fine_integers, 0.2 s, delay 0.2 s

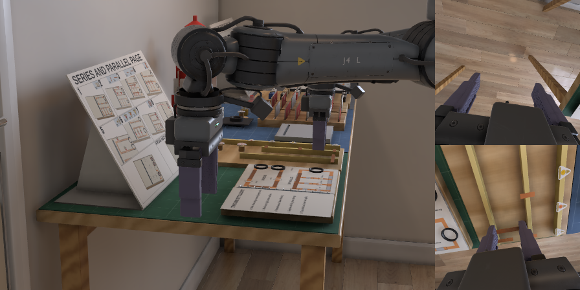R 298 -294 55, 0 0 -100, -1 -100 0, 40. L 429 419 146, 0 0 -100, 0 -100 0, 94. Base. Camera 214 1330 466, 20 -95 -25, -98 -20 0
29769,-29394,5510,-31392,144,3,3969,42925,41926,14618,31414,-2,-5,9400,0,0,0

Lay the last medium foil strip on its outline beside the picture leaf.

28352,-20088,5805,-31382,153,8,3760,42922,41944,14626,31416,-1,0,9400,-4,-3,0
